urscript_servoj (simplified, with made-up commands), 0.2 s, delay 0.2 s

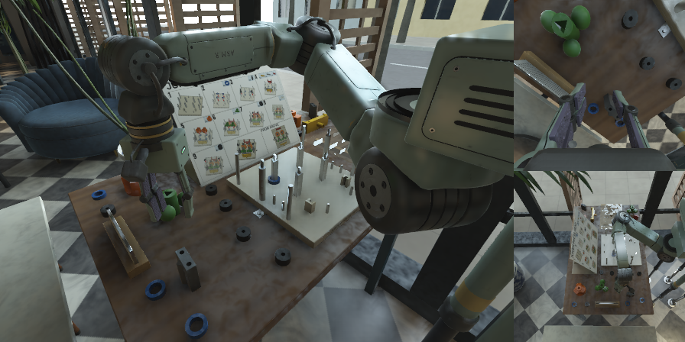R joints 33 109 -77 126 -67 90 -39, 532 205 117, 0 -1 -100, -72 -70 0, 45. Torso joints 612. Base. Camera 162 317 422, 64 -55 -54, -66 -75 -1
servoj([0.5724, 1.8961, -1.3400, 2.1911, -1.1756, 1.5702, -0.6885])
rq_move(159)
set_torso([0.612])
set_base([0.000, 0.000, 0.0000])

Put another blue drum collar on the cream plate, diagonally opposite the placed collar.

servoj([0.3344, 1.8819, -1.4118, 2.1820, -1.2218, 1.5191, -0.2633])
